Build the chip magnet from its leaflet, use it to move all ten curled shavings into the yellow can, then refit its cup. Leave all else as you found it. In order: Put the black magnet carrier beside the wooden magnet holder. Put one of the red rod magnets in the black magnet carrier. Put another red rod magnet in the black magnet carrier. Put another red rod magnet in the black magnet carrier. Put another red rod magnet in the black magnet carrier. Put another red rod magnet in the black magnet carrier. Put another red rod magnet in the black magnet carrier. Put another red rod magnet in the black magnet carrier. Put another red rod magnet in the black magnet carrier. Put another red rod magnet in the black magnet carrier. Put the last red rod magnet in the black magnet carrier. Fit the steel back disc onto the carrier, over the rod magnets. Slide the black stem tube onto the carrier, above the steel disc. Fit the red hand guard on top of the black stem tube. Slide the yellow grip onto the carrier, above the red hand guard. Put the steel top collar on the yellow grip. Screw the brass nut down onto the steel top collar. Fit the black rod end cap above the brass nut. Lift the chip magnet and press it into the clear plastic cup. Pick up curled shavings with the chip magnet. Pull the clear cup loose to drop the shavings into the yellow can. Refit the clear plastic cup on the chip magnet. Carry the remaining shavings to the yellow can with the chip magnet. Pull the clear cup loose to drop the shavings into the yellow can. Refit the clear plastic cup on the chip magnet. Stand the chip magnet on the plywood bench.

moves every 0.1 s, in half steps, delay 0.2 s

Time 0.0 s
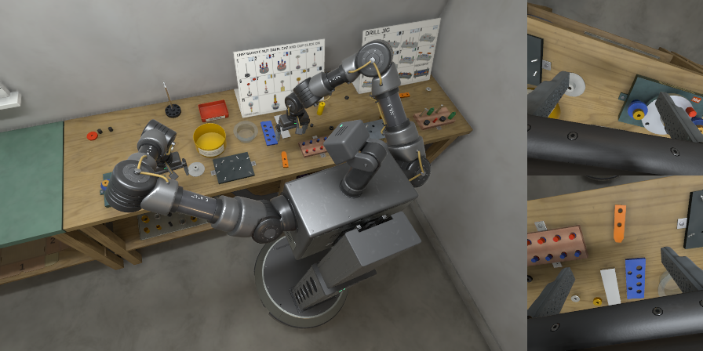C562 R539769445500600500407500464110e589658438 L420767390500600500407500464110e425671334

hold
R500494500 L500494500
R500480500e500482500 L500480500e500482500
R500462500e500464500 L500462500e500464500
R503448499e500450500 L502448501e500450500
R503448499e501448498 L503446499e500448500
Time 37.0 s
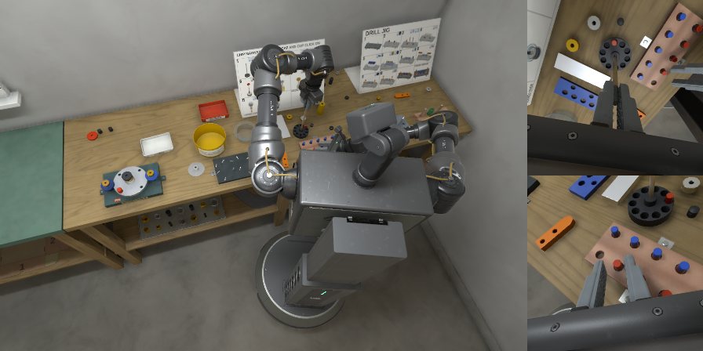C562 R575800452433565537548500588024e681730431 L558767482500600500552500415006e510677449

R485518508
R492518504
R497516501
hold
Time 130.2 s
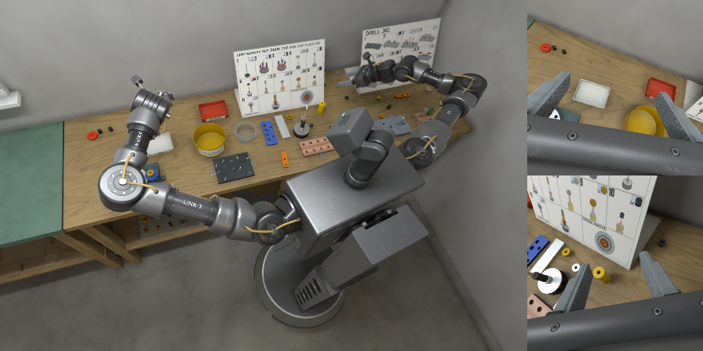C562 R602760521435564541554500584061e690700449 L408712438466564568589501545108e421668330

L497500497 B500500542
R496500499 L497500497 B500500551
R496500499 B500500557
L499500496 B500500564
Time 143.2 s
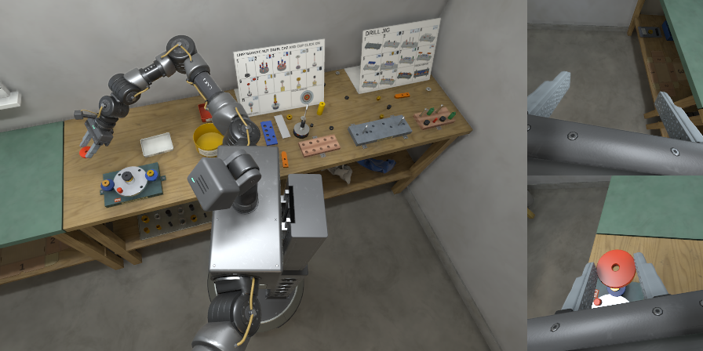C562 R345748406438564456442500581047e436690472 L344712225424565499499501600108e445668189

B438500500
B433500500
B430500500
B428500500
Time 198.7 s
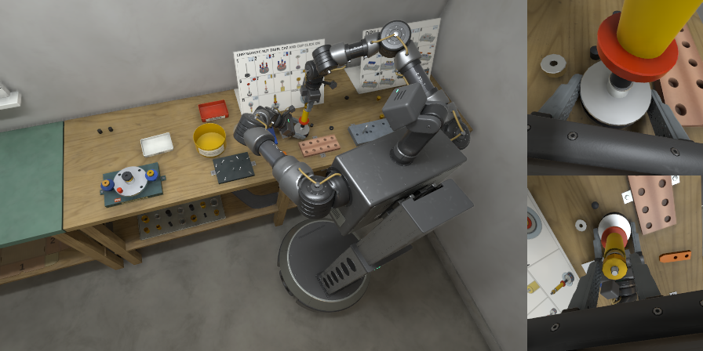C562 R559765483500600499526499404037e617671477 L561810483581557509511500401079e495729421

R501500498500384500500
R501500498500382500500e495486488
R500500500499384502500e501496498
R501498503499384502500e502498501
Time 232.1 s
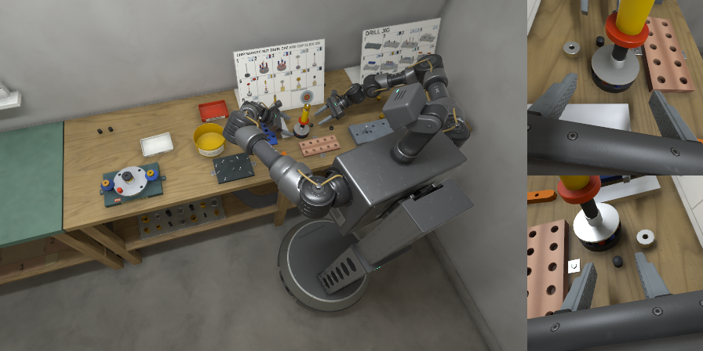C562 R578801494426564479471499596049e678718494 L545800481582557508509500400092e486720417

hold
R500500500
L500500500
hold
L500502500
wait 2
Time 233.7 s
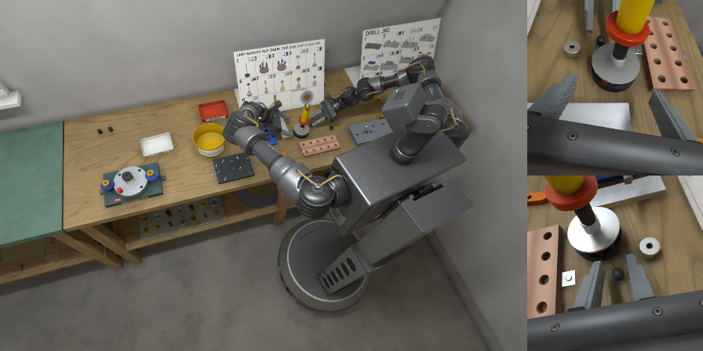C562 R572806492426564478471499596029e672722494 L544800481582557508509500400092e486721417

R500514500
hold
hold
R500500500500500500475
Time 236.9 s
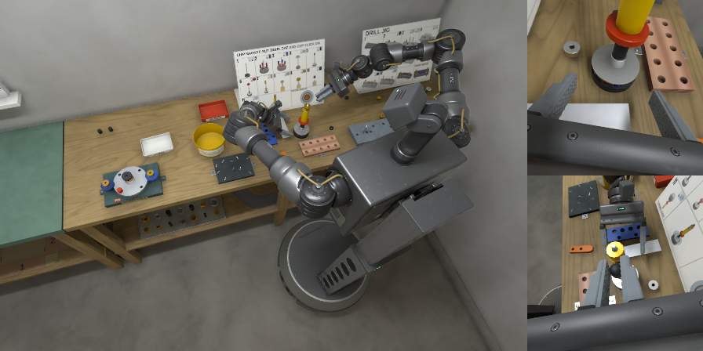C562 R568754485427565479472500596015e679689493 L545800481582557508509500400092e486721417

R454504487
R475504492
R494506498
R503508499
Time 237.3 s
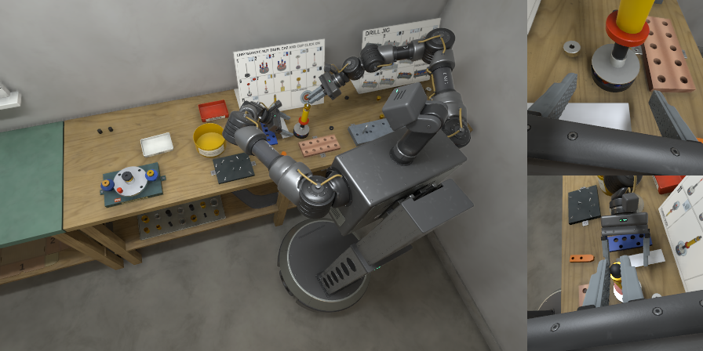C562 R558755483427565479472500596015e669690495 L544800481582557508509500400092e486721417

R502510501
R500510500
R500508500
R500508500
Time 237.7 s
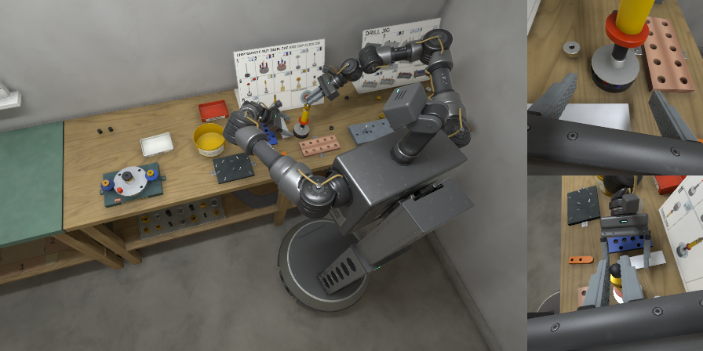C562 R558756482427565479472500596015e668691495 L545800481582557508509500400092e486721417

R500508500
R500508500500500500500
hold
hold
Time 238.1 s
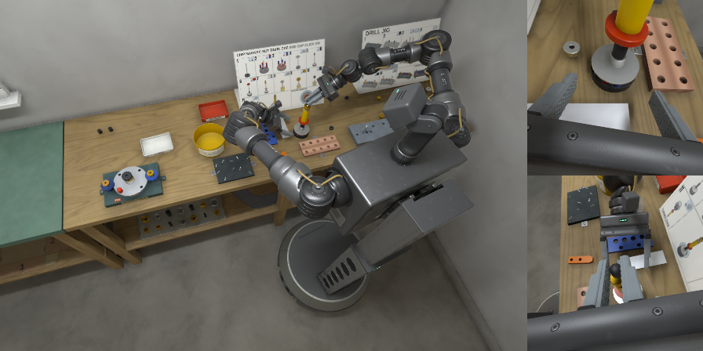C562 R558758482427565479472500596015e668692495 L544800481582557508509500400092e486721417

hold
R502504501
R502510501
R500516500
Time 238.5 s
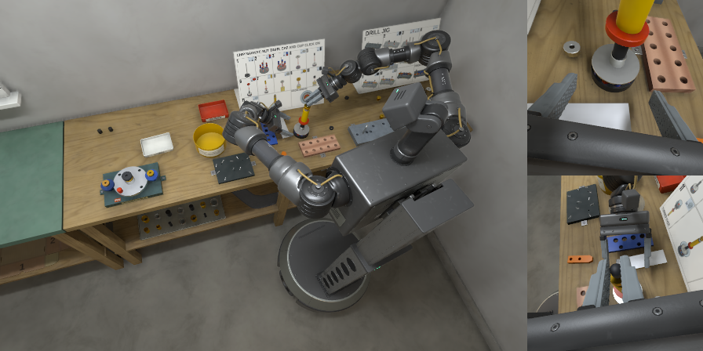C562 R557758482427564479472500596015e668692495 L544800481582557508509500400092e486721417

R500516500
R502516501
hold
hold
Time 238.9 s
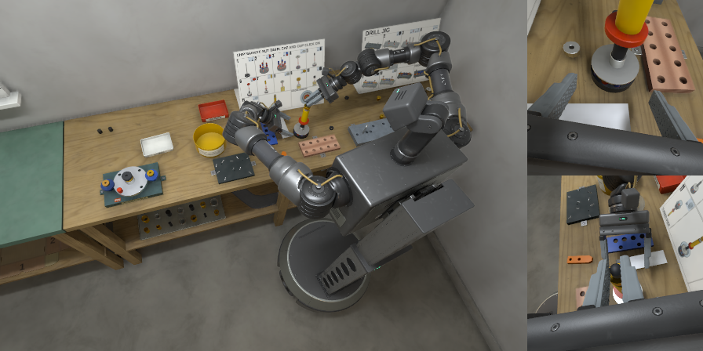C562 R557759482426564479472499596015e668694495 L545800481582557508509500400092e486721417

R501510503
R501504503
R501498503e494486498
R499494502
R500494500
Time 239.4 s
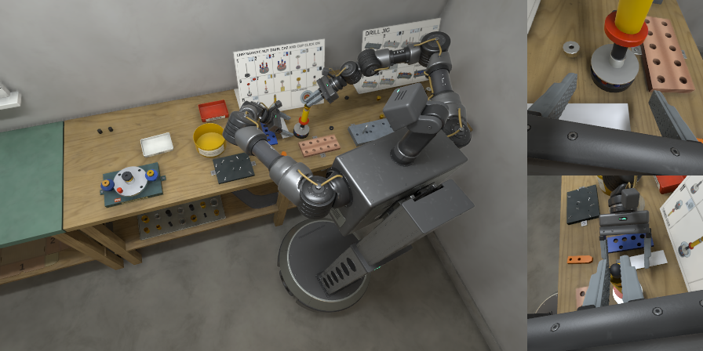C562 R557759482426564479472499596015e669694495 L545800481582557508509500400092e486721417

hold
hold
L503490497499492502500
R501494498499500502514 L506480494499484502495
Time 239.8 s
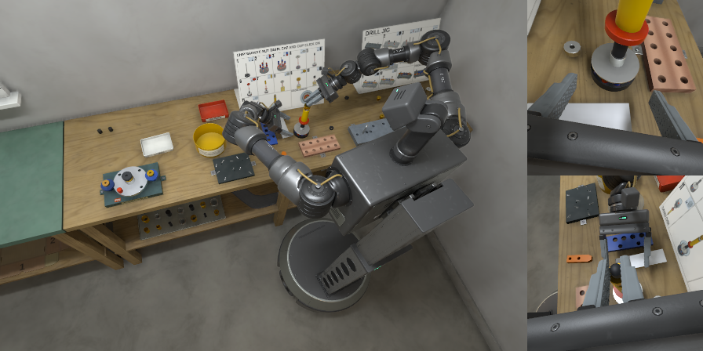C562 R557759482427565479472500596015e668692495 L544800481582557508509500400092e486721417

L509464490499474504500
R503492497500500500523 L513456487499468504492
R515492500 L514450488499464504500
R528490505 L514452488499464504496
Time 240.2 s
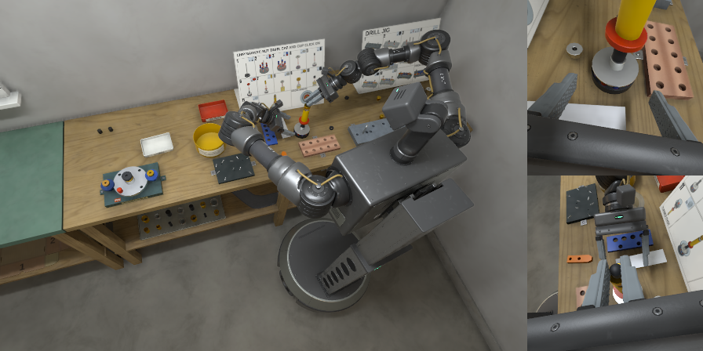C562 R557759482426564479472500596022e668692495 L545797480580558515518499402087e482718413

R546482513 L512452489496464505500
R560476517 L514452488496464505497e474462475
R558474516 L514452488498464506500
R546478513 L513454485499466504500
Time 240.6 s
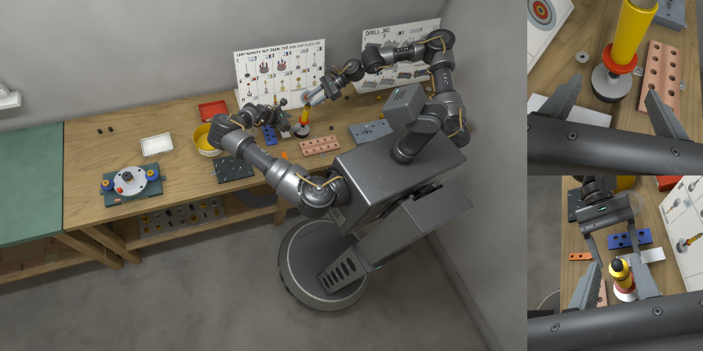C562 R562756483427565479472500596038e673690494 L548788478572561532541499409080e473711406

R525488506 L508460488499470504500
R508496502 L505472491499476504500
L503484497
L503494499500496500497
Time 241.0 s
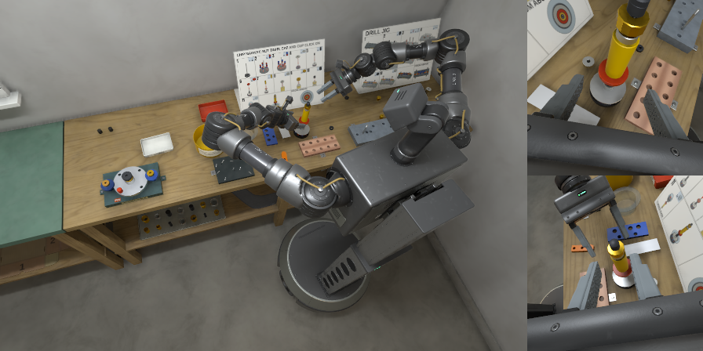C562 R571752486427564479472500596038e682688492 L550779475561564547561500421077e470705402

L500498500500500500497
hold
L500500500500500500500
hold
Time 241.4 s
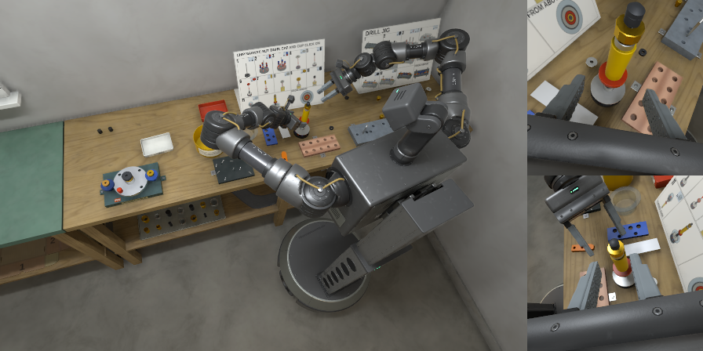C562 R571752486427565479472500596038e682688492 L551777475558564550565500424074e470703401

hold
hold
L515504513500500500491
L527510526500500500481
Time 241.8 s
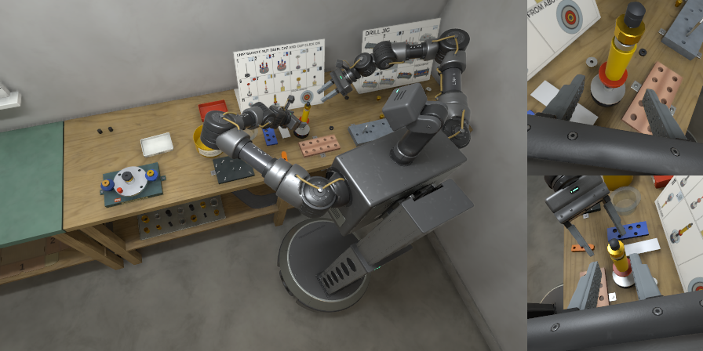C562 R571752486427565479472500596038e682688492 L551777475558564550565500424074e470703401

L538512533
L536512533500500500480
L529508526
L523504520500500500493
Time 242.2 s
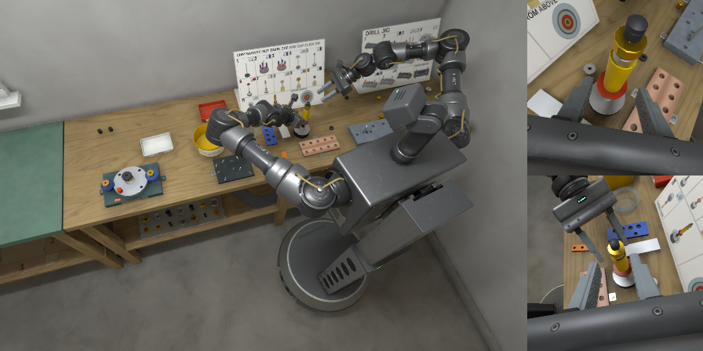C562 R571752486427565479472500596038e682688492 L556779480558564550565500424048e473705406

L518500514
L515498513
L510500507
L505500504
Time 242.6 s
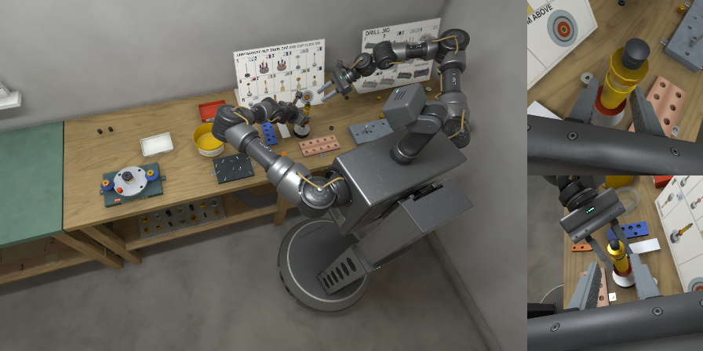C562 R571752486427565479472500596038e682688492 L560779484558564550565500424040e478706411

hold
L500498500500500500460
hold
hold
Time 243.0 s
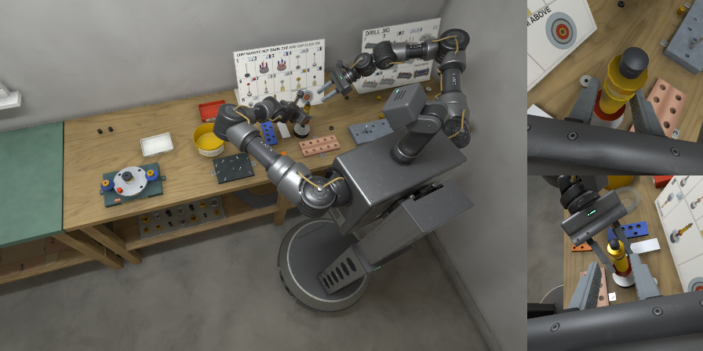C562 R571752486427565479472500596038e682688492 L561779484558564550565500424040e479707412

hold
hold
hold
hold
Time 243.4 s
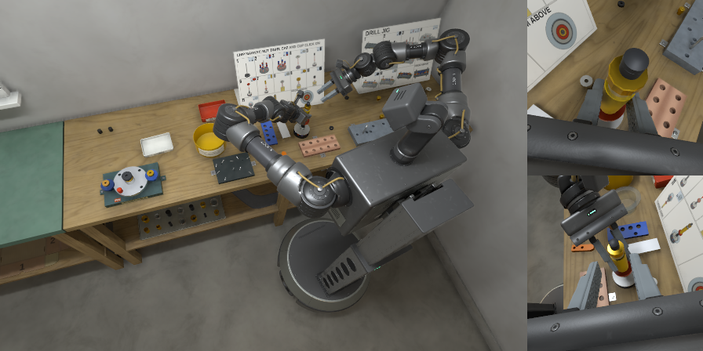C562 R571752486427565479472500596038e682688492 L561779484558564550565500424028e479707412

hold
L498478499e499478497
L496456499e496464494
L480442491e481452479
L459446476503498499500
L427462460503496499500
L407474449501496498500
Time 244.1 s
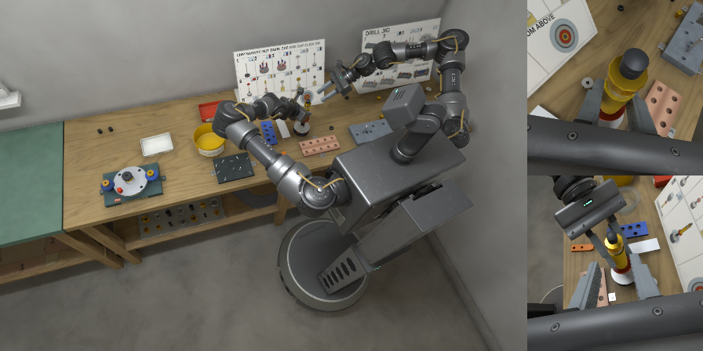C562 R571752486427565478472500596038e682688492 L560774484558565549565500424028e478702411

L394484443500496500500
L394484443500496500500e440486405
L396484444500496500500e444486400
L396482444500496500500e452486401
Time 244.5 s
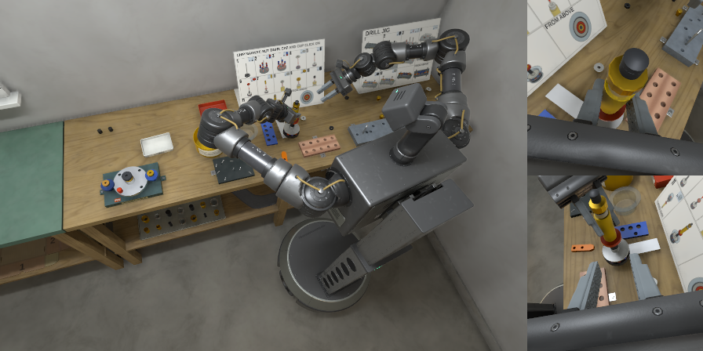C562 R571752486427565479472500596038e682688492 L544768476557564551567500426028e467698397

L396484444500496500500e458492401
L396484445502496501500e465492400
L396484445502496501500e468496397
L398484446500496500500e476496404
